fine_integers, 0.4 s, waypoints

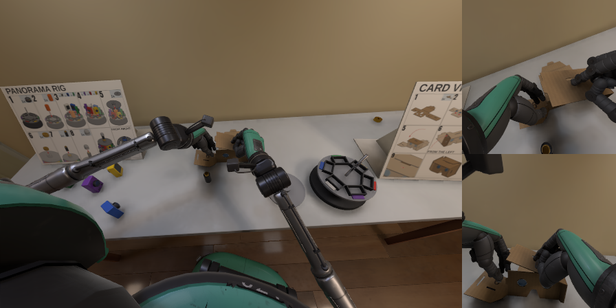R 486 127 117, 39 65 -65, 85 1 52, 0, tips 21 44 80, 17 48 125, 6 43 75, -10 40 66, -22 39 60. L 461 207 75, 6 -37 -93, -93 -35 7, 13, tips 15 -33 124, 24 -60 126, 7 -61 125, -10 -42 58, -22 -41 52. Base. Camera 133 23 507, 60 20 -78, 27 -96 -4
48628,12688,11692,-17264,-21501,-12565,0,2131,4413,8018,1714,4830,12456,581,4333,7479,-1006,4034,6613,-2222,3866,5957,46086,20735,7472,23452,-16071,3811,1269,1504,-3323,12417,2400,-6039,12573,684,-6146,12486,-992,-4165,5798,-2161,-4070,5243,0,0,0

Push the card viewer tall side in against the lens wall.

48366,13209,9299,-17419,-22959,-11953,0,2173,4482,8052,1622,5082,12543,580,4335,7472,-1017,4047,6621,-2222,3881,5975,44191,23942,6951,24300,-17248,7073,4944,1503,-1455,12436,2398,-7936,12574,686,-7976,12516,-991,-4056,6470,-2174,-3943,5688,0,6,-1
